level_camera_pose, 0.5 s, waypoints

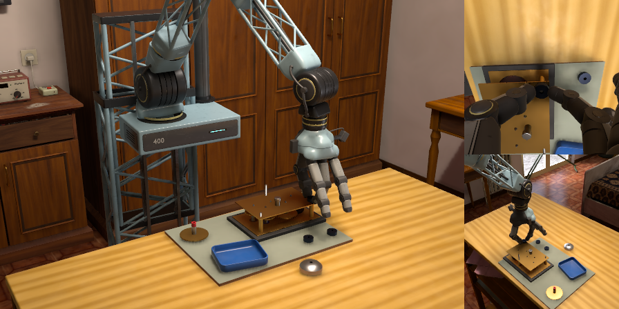R 196 613 1346, 1 100 0, 43 0 -90, 17, tips 0 -21 175, 30 108 170, 0 19 177, -30 107 170. Camera 699, 0 35 94, 100 1 0
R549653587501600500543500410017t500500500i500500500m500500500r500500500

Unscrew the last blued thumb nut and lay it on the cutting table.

R549653587501600501596499473002t500509497i500489506m500484494r500491504
